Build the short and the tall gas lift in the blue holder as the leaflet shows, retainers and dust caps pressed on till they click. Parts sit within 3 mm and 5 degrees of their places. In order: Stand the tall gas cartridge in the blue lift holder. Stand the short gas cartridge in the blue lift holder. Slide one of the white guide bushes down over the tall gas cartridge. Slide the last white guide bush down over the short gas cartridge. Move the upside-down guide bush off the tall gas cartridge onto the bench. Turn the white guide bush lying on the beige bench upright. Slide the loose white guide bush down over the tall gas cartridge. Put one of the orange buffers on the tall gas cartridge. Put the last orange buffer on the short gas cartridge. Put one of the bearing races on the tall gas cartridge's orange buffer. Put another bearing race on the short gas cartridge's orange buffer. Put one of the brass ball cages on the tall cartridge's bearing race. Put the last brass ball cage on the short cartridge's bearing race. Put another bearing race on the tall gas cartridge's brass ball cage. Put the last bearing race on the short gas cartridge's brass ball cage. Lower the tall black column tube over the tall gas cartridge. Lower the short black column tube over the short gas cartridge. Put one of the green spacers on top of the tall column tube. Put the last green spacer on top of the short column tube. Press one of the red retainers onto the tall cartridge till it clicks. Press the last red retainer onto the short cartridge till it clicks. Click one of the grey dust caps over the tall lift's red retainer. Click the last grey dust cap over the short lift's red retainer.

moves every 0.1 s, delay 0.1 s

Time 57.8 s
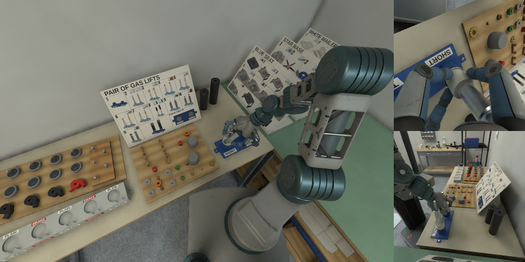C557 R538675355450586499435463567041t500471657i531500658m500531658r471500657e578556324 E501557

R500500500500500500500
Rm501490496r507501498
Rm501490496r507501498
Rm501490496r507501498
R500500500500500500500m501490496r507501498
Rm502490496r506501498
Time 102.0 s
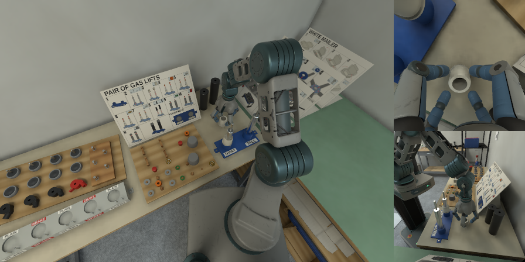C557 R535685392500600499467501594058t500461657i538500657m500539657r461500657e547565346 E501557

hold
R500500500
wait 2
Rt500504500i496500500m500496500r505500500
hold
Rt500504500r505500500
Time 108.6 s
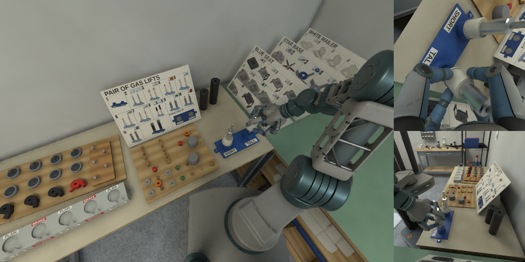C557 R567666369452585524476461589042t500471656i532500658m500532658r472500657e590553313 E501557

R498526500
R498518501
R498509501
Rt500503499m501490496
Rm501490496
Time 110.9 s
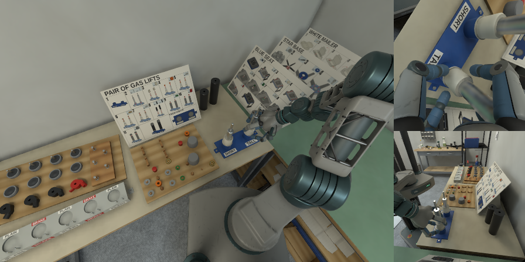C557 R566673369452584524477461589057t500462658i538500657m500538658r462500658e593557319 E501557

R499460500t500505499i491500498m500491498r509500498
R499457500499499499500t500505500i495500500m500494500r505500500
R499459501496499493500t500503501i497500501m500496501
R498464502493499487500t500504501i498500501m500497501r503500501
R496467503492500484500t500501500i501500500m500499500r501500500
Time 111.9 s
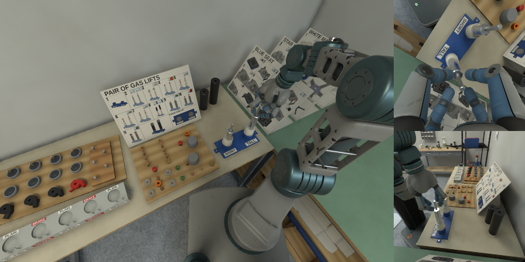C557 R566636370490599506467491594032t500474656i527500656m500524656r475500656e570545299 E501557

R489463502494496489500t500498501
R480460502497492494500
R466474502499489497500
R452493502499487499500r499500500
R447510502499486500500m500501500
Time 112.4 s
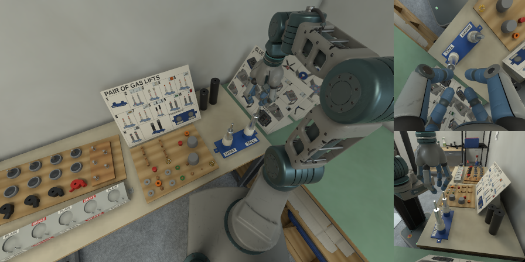C557 R555621370500600501455500589036t500472657i528500658m500527658r473500658e565545299 E501557

R449519501499485500500
R451525501500485500500
R452528501500485500500
R453530501500485501500
R454531501500484501500
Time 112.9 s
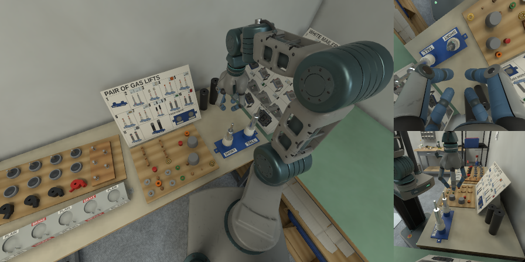C557 R529633371501600500433501574037t500472657i528500658m500528658r472500657e556545307 E501557

R455532501500484501500
R455533501500485501500
R457534501501485501500
R458535501501485500500
R460536501501485500500
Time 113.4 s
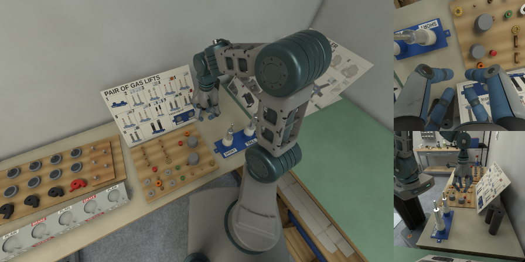C557 R505651371501600499415501552037t500472657i528500658m500528658r472500657e542548319 E501557

R461539501500486501500e469517524
R466542501500487501500
R471542501501488501500
R480537500501491501500
R490528500501494501500
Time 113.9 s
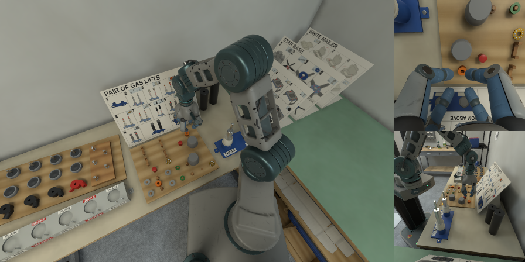C557 R487672371501600499405501530037t500472657i528500658m500528658r472500657e524557331 E501557

R498515501
R500505501
R500500500500500500500
hold
hold
R501514501
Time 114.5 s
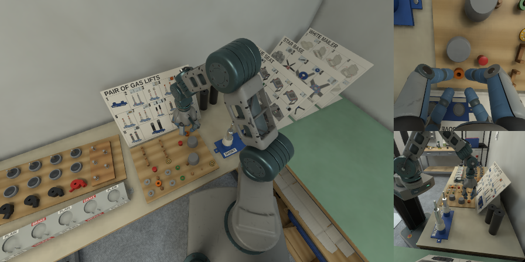C557 R485678371501600500403501526037t500472657i528500658m500528658r472500657e520561334 E501557

R502528502500500501500
R501530502
R501522501
R500511499
R500504500
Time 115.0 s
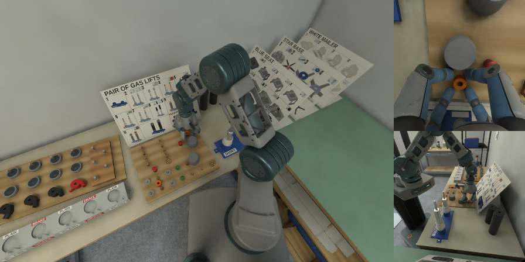C557 R486689372500600499403500526037t500472657i528500658m500528658r472500657e516566339 E501557

hold
hold
Rt500505500i495500500m500495500r505500500
hold
Rt500505500i495500500m500495500r505500500
Rt500505500i495500500m500494500r505500500
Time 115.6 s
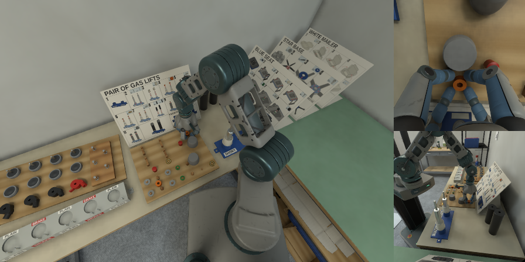C557 R486690372500600500403500526029t500476658i524500658m500524658r476500657e516567340 E501557

Rt500505500i495500500m500494500r505500500
Rt500505500i495500500m500494500r505500500
Rt500501499i498500499m500497499r502500499
Rt500504497i493500496m500492496r507500496
Rt500507496i489500494m500488493r511500494
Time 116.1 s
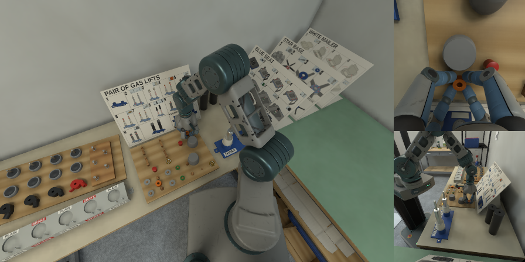C557 R486689372500600500403500526023t500479658i521500658m500521659r479500658e516567340 E501557

hold
hold
Rm500490495
hold
hold
R500485500
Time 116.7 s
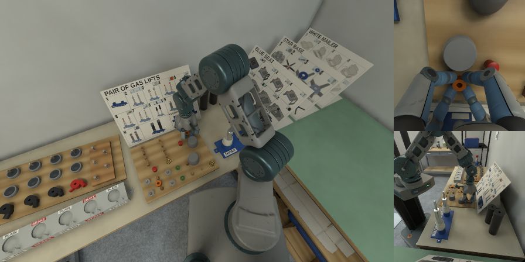C557 R486690372500600500403500526021t500480657i520500657m500520657r480500657e516567340 E501557

R502468500
R509456499
R517451499
R526451500
R532454500
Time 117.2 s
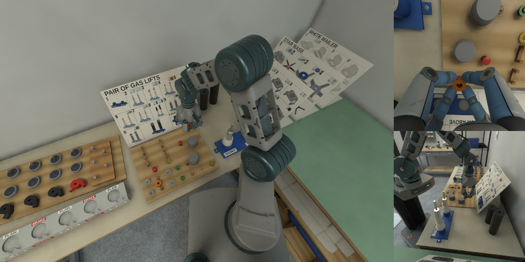C557 R492668371499600500404499526020t500480657i520500657m500520657r480500657e528555330 E501557

R538458499
R541461499
R544464499
R546467499
R548469499
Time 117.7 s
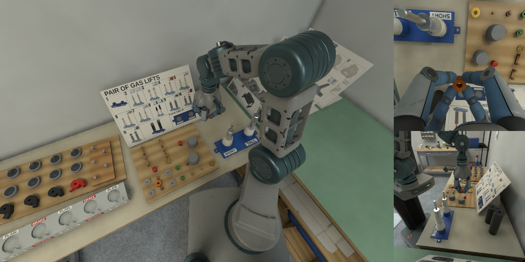C557 R512649371499600500403499526020t500480657i520500657m500520657r480500657e544549319 E501557

R549470499
R550472499
R550473499
R550473499
R550474499
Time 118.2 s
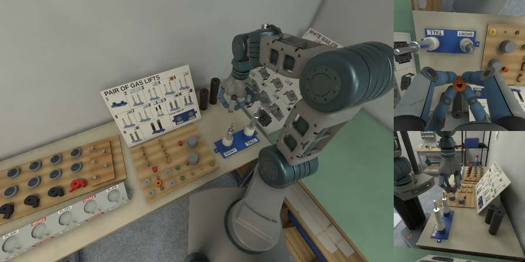C557 R540632371499600500403499526020t500480657i520500657m500520657r480500657e561546305 E501557

R551476499
R551479499e518500489
R543488499
R533497499
R517501500
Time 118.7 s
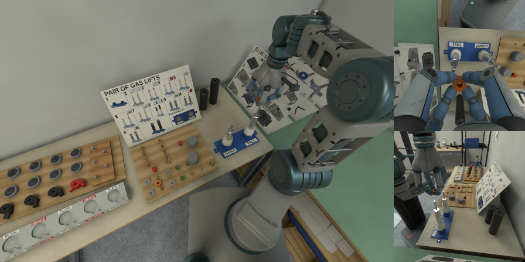C557 R564624370499600500403499526020t500480657i520500657m500520657r480500657e569545300 E501557

hold
hold
hold
R500500501
R500501500
R500510500
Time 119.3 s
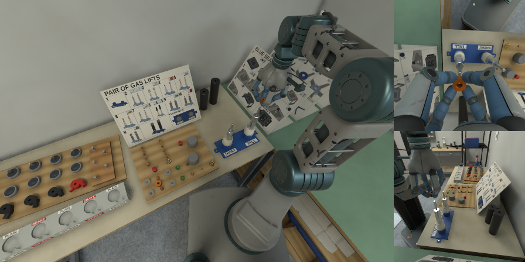C557 R566624370500600500403500526020t500480657i520500657m500520657r480500657e569545300 E501557

R499518499
R499519499
R499515499
R500514500
R500515500
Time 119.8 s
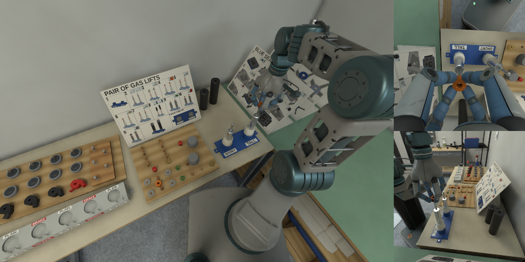C557 R565632370500600500403500526020t500480657i520500657m500520657r480500657e569546302 E501557

R500519500
R500523499
R500523500
R500519500
R500511500
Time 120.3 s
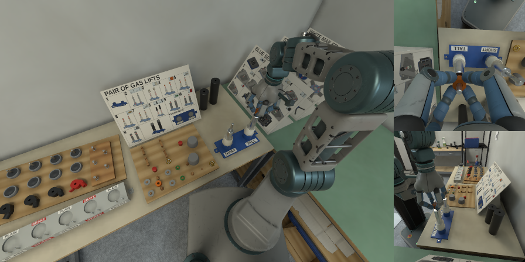C557 R565642370500600499403500526020t500480657i520500657m500520657r480500657e569546305 E501557

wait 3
Rt500503499i495500498m500495498r505500498
Rt500501500i499500500m500501500r499500500
Rt500498500i502500500m500502500r498500500
Rt500496500i504500500m500504500r496500500
Rt500493500i507500500m500506500r494500500
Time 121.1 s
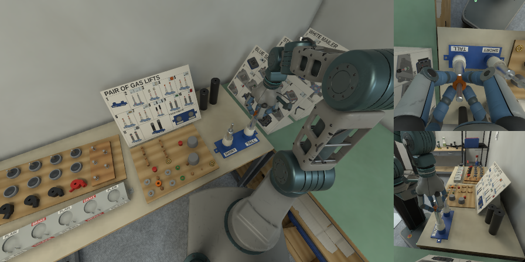C557 R565645370500600500403500526024t500479657i521500658m500522657r478500657e569547306 E501557

Ri506500500
Ri504500500
hold
hold
hold
R500484500t500496500i504500500m500504500r496500500
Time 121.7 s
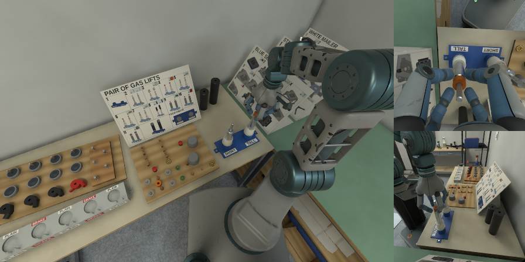C557 R565645370500600500403500526036t500473657i527500657m500527658r473500657e569547306 E501557

R500468500
R496458497
R490459494r498500500
R475473486
R461491477
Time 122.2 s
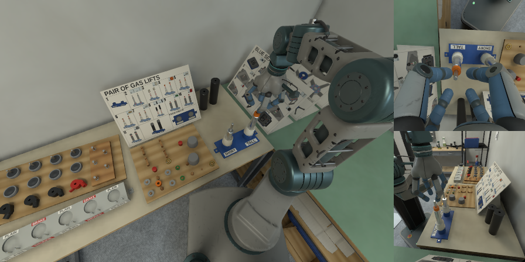C557 R562628368500600500404500526044t500469657i531500657m500531658r469500657e569545299 E501557

R454505473
R454512472
R455516473
R455517473
R455518473
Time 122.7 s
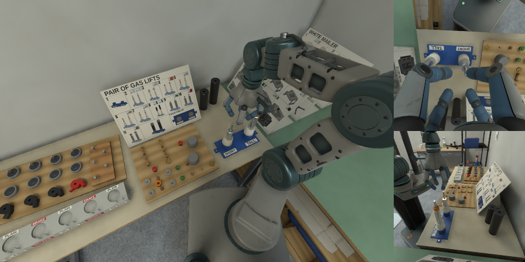C557 R539632354500600500404500526044t500469657i531500657m500531658r468500657e567545291 E501557

R455519473
R456520474
R456520474e492498516
R456520474e489497521
R457521474e482498521
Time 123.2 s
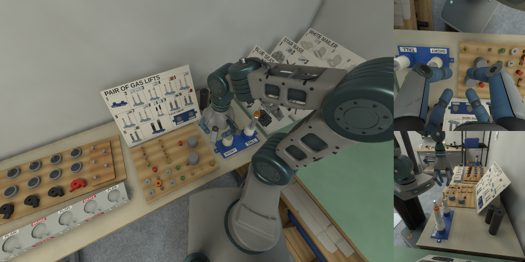C557 R515642340501600500404501526044t500469657i531500657m500531658r468500657e564546295 E501557

R457521474e475499519
R456521474
R457522474
R457523475
R457523475
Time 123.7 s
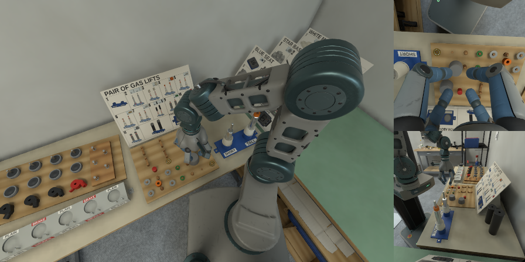C557 R490655324501600500404501526044t500469657i531500657m500531658r468500657e544546305 E501557

R457522475
R457523475
R457524475
R458526476
R461527477
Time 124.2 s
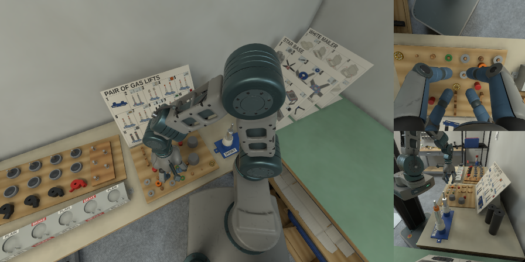C557 R468668311501600500404501526044t500469657i531500657m500531658r468500657e517550306 E501557

R469525482
R478521488
R489513494
hold
hold
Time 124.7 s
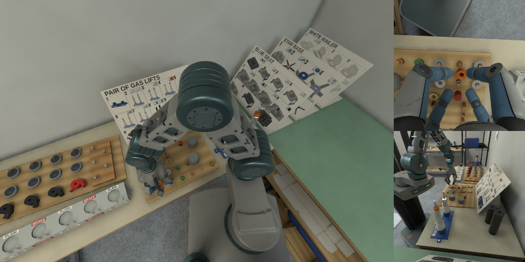C557 R458677305500600500404500526044t500469657i531500657m500531658r468500657e503555304 E501557

hold
hold
R500510501
R500520502501500500500
R500524502
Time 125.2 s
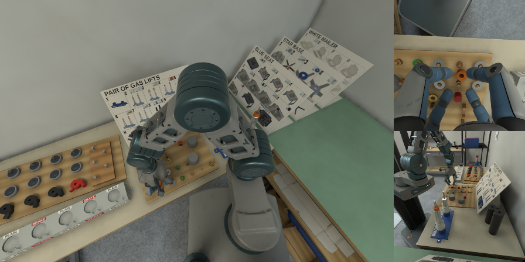C557 R458681305500600500403500526044t500469657i531500657m500531658r468500657e500557304 E501557

R500522501
R500518500
R500513500
R500506500500500500500
hold
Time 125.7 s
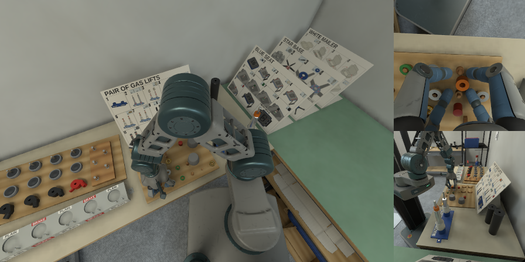C557 R458690305500600501403500526044t500469657i531500657m500531658r468500657e494561305 E501557

hold
Rt500505500i495500500m500495500r505500500
hold
Rt500505500i495500500m500495500r505500500
Rt500505500i495500500m500495500r505500500
Rt500505500i495500500m500495500r505500500
